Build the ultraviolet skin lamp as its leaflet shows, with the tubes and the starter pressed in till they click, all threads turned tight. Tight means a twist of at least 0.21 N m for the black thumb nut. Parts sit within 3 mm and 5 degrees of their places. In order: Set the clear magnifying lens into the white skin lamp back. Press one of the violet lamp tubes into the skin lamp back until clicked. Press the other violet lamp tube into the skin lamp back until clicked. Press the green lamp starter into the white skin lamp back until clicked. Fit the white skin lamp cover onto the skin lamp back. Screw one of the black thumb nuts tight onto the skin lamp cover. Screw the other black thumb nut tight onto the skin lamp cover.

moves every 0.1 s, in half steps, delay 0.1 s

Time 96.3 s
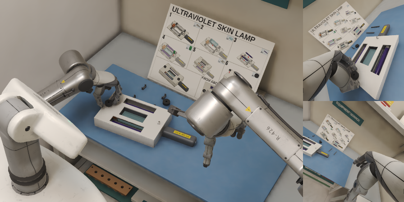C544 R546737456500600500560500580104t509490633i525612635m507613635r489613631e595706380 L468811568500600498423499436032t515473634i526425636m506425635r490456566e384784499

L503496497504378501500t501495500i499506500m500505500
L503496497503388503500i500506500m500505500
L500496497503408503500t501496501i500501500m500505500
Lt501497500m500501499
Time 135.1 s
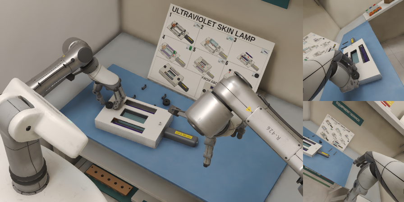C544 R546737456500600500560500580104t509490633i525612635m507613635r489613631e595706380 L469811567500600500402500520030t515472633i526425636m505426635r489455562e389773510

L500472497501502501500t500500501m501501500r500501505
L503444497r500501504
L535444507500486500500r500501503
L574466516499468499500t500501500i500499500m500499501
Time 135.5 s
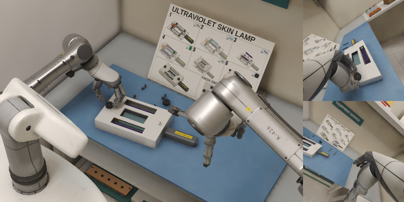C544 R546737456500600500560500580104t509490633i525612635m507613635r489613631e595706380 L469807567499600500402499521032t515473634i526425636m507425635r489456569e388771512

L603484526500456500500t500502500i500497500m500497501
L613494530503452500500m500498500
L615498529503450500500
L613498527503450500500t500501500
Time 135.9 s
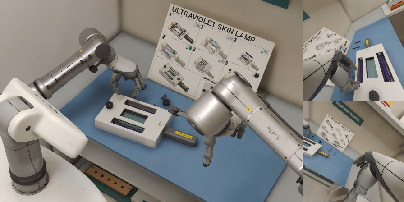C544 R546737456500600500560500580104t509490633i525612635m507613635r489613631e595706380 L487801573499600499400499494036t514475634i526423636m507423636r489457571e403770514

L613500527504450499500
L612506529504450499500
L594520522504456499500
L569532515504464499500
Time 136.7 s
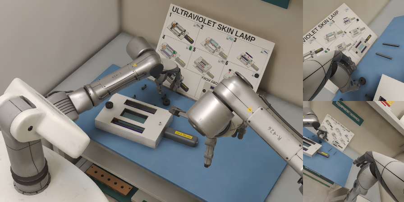C544 R546737456500600500560500580104t509490633i525612635m507613635r489613631e595706380 L521807582499600499417499444037t514476634i526423636m507423635r489457571e435767510

hold
hold
L497524497501500499500
L496548499
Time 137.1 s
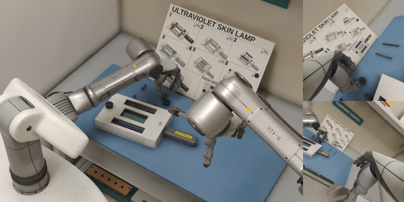C544 R546737456500600500560500580104t509490633i525612635m507613635r489613631e595706380 L521807582499600500417499444037t514476634i526423636m507423635r489457571e435767510

L494556500
L497544500
L497534497
L497524497t500498500i500503500m500502500
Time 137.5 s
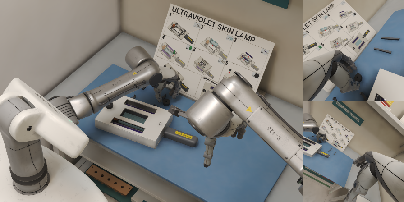C544 R546737456500600500560500580104t509490633i525612635m507613635r489613631e595706380 L520817582500600500417500444037t514476634i526423636m507423635r489457571e435770508

L499514499t501495500i500507500m500505500
L499508499t501495500m500505500
Lt501495500i500507500m500505500
Lt501496500i500507500m500505500
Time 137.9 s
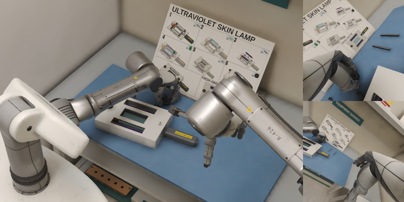C544 R546737456500600500560500580104t509490633i525612635m507613635r489613631e595706380 L520821582500600500417500444028t515472634i526429636m507427635r489457571e436770507

Lt501496500i500507500m500505500
Lt500501500i499502499m500505500
Lt500496499i499504498m500501499
Lt501488497i499507498m500503498r500500498
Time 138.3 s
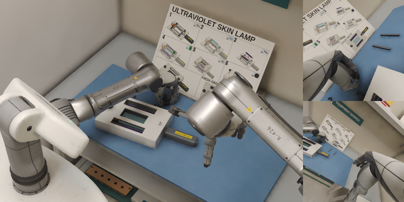C544 R546737456500600500560500580104t509490633i525612635m507613635r489613631e595706380 L520821582500600500417500444022t515471635i526433636m507432636r489457571e436770507

Lt502481495i499509498m500505497r500500497
Lt502480494i498510497m500507497r500500497
L496498499t502482494i498511496r500500497
Lt501482495r500500497
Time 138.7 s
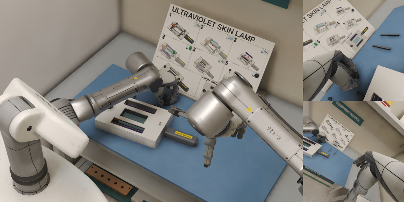C544 R546737456500600500560500580104t509490633i525612635m507613635r489613631e595706380 L520821582500600500417500444019t515469634i526434636m507432635r489457569e436770507

Lt501483495m499508497r500500497
L497496497t501482495r500499497
Lt502482495r500499497
Lt502482495r500499497
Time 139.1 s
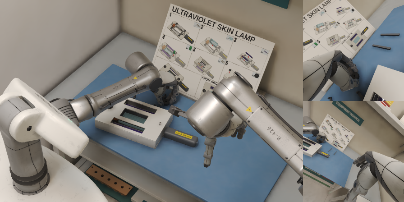C544 R546737456500600500560500580104t509490633i525612635m507613635r489613631e595706380 L520821582500600500417500444019t515469634i527434636m506433635r489456565e436771507

L496480496501498499500t502482495m500507498r500499497
L496450490503492497500t502482495
L493424476504480496500t501482495r500499499
L490414456507462490500t501482495i497510497m500507497r500499499
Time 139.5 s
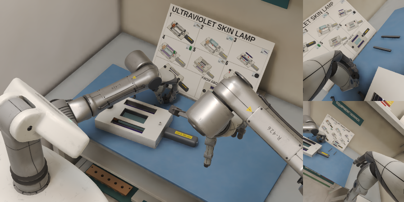C544 R546737456500600500560500580104t509490633i525612635m507613635r489613631e595706380 L520819582501600501418501443019t515469634i527434636m506433635r489455561e434772507

L485430429511448489500t501482495
L482460407514444489500t501482495
L479484393514444491500t501482495
L479496387514442491500t501482495e496558426
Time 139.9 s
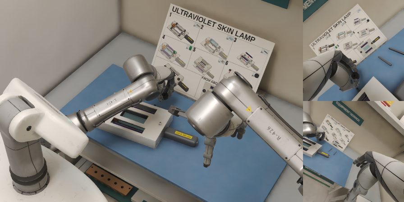C544 R546737456500600500560500580104t509490633i525612635m507613635r489613631e595706380 L517803569507599510442513420019t515469634i526434636m507433635r489454560e429784497

L483504397514446494500t501482495e488534458
L485514415514456497500t501482495e489514483
L488514446508470500500t501482495e496504496
L494508475503486500500t501482495e501498501
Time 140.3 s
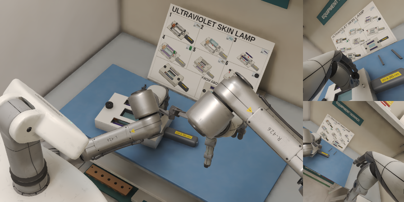C544 R546737456500600500560500580104t509490633i525612635m507613635r489613631e595706380 L514803549506597524476525406019t515469634i526434636m507433635r489454560e426793486

L499502493t501482495
Lt501482495
Lt501482495
Lt501482495
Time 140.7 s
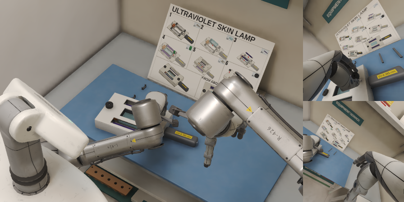C544 R546737456500600500560500580104t509490633i525612635m507613635r489613631e595706380 L513805546505597525481526405019t515469634i526434636m507433635r489454560e426793486

L499500499t501482495
L499510496499500501500t501482495
L501520493t501482495
L500518494t501482495
L499510499t501482495
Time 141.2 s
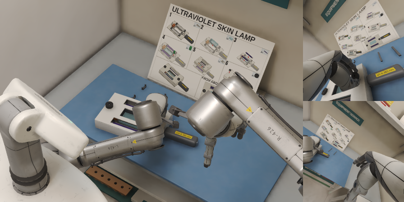C544 R546737456500600500560500580104t509490633i525612635m507613635r489613631e595706380 L514807545504597525481525405019t515469634i526434636m507433635r489454560e426794485

L499504504t501482495
L499500507497500500500t501482495
L499500507490500502500t501482495
L500500506480500503500t500482495
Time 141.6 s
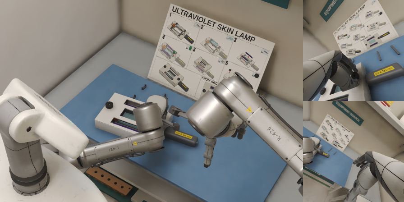C544 R546737456500600500560500580104t509490633i525612635m507613635r489613631e595706380 L514809545504597525481525405019t515469634i526434636m507433635r489454560e426794485

L499500507473500504500t500482495
L497500506472500506500t500482495e521474530
L499502504476500504500t500482495e512474534
L497504503484500504500t500482495i499510497
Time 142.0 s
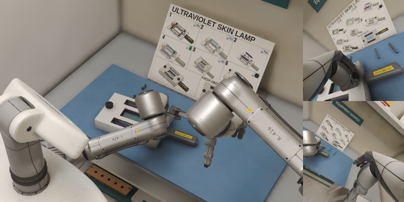C544 R546737456500600500560500580104t509490633i525612635m507613635r489613631e595706380 L514809546501600507481507402019t515469634i526434636m507433635r489454560e430791488

L497500500493500501500t500482495i499511497e503488514
Lt500482495
L497500497t500482495
Lt500483495
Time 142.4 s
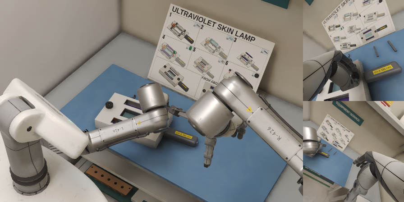C544 R546737456500600500560500580104t509490633i525612635m507613635r489613631e595706380 L514810546499600500481500402019t515468634i527434636m507433635r489454560e431788491

L497500497500506500500t500483495
L499500499499528499500t500483495
L497500500499556499500t500483495
L496500499499586499500t500483495
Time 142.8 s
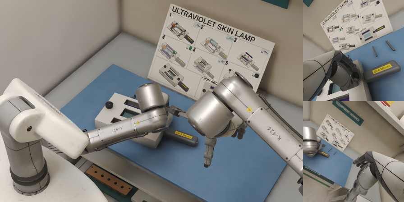C544 R546737456500600500560500580104t509490633i525612635m507613635r489613631e595706380 L514810546499600500473500404019t515469634i527434636m507432635r489454560e428788492

L496498499499608499500t500483495
L496498499499620499500t500483495
L497498497499622499500t500483495
L496498499497622497500t500483495
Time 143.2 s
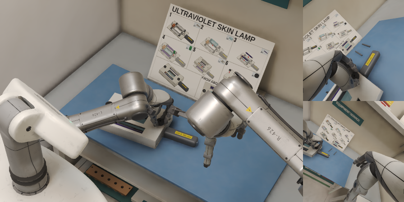C544 R546737456500600500560500580104t509490633i525612635m507613635r489613631e595706380 L514810546499600500416499445019t515469634i527434636m507432635r489454560e414783503

L497498500496620499500t500483495
L497498500496620499500t500482495
L499498499499618499500t500487497i498508498m500506498
L499496499497600497500t500495499i499503499m500502499
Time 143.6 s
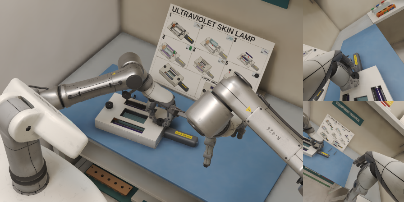C544 R546737456500600500560500580104t509490633i525612635m507613635r489613631e595706380 L514810546499600501404499529019t515469634i527434636m507433635r489454560e413765517

L499496499497574500500t500499500i500499500m500499500
L497496497499518501500t500500499
L497498497499460501500i500499500m500499500
L494498497500414500500t500500499i500499500m500498500e431554485
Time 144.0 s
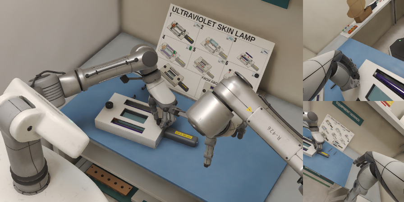C544 R546737456500600500560500580104t509490633i525612635m507613635r489613631e595706380 L514810546500600500429500570023t515471634i527433636m507432635r489454560e425757520

L494498497500392500500t500502500i500497500m500497500
L494498497501380499500t499505501i500493500m500494500r500501503
L500500497501378499500t499504500i499493499m500495499r500502506e468578447
L501500496503378500500t500501500m500496500r500502508
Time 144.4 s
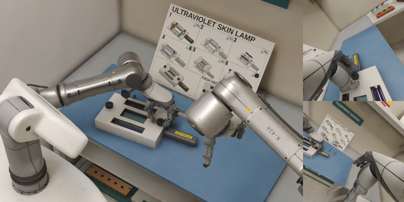C544 R546737456500600500560500580104t509490633i525612635m507613635r489613631e595706380 L513810546499600499400499508029t515473634i527429636m507427635r489454561e410768515

L503500497503378500500t501496500i499506499m500502500r500501508
L501498499503378500500t501495500i499506500m500507500
L500498497504382501500t501495500i500505500m500510500
L500498497504398501500t501496500i500499500m500505500
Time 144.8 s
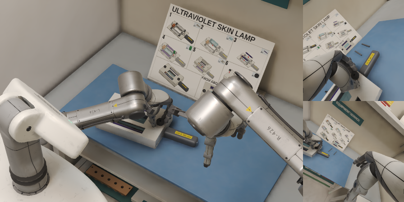C544 R546737456500600500560500580104t509490633i525612635m507613635r489613631e595706380 L514810546500600498430498429027t515471634i526429636m507427635r489456570e415783502

L500498497504426501500t501497501i500499500m500499500
L497500497503482503500t500497500
L496498499503538503500t500498499i500503499m500504498
L496498501501584501500t500492498i499506499m499508498r500500498
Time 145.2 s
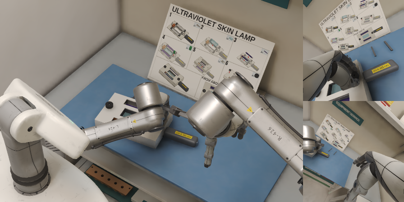C544 R547737456500600500560500580104t509490633i525612635m507613635r489613631e595706380 L514810546501600499472499404023t516468635i526429636m507428636r489456571e426787494

L497498503500610500500t501487496i499509498m499511497r500500497
L497498500499620499500t501484495r500500497
L497498500499620499500t501483495i499507498m500509497r500500497
L499498501497620497500t501484495r500500497
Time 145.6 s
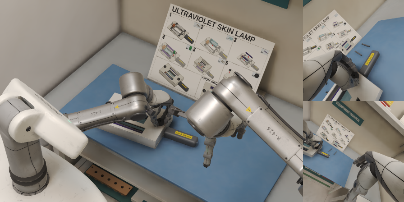C544 R546737456500600500560500580104t509490633i525612635m507613635r489613631e595706380 L514810546499600500416499446019t516467634i526432635m506431635r489456568e412781505

L499498501497622497500t501484495m500510497r500500497
L499498501496620499500t501484495m500509497r500499497
L500496500496618499500t501487497i499504499m500507498r500500498
L501496499497600497500t500496499i500502500m500502499r500500501
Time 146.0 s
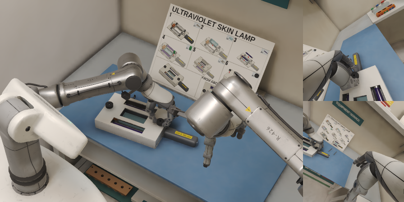C544 R546737456500600500560500580104t509490633i525612635m507613635r489613631e595706380 L514810546499600501404498529019t516467634i526433635m507431635r489456564e412764518

L501496499497574497500t500500499i500499500m500499500
L500496497497518500500t500500499
L500496497499462501500t500500499i500499500m500499500
L497498497501416501500t500499500i500499500m500499500
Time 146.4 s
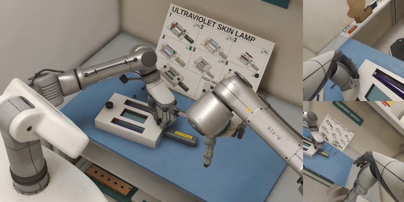C544 R546737456500600500560500580104t509490633i525612635m507613635r489613631e595706380 L514810546500600500429500570022t515469634i526432635m507430636r489456565e424756521

L494498497501390501500t500501500i500497500m500497500e418562475
L496498496501380499500t499503501i500495500m500496500
L499500496501380499500t499503500
L501500496501380499500r500501502e502582438
